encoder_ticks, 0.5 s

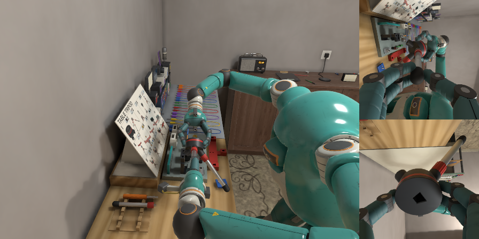R joints 89 70 -62 116 -50 36 42, 448 8 254, -3 90 -43, -100 -3 0, 56, tips 0 -39 145, 12 35 146, -12 34 146. L joints 93 100 -82 105 4 61 -107, 450 206 299, 0 -98 -22, -8 -22 97, 9, tips 0 13 145, 12 -13 146, -12 -14 146. Torso joints 415. Base. Camera 453 751 747, 6 -88 -47, -100 -8 1
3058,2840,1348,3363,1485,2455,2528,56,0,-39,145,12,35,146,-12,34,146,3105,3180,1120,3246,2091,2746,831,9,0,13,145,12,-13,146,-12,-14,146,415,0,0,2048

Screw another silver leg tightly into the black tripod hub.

3056,2842,1349,3364,1487,2454,2528,41,0,0,132,12,4,136,-12,3,136,3018,3178,1215,3247,2079,2748,302,0,0,-6,136,12,2,140,-12,2,140,415,0,0,2048
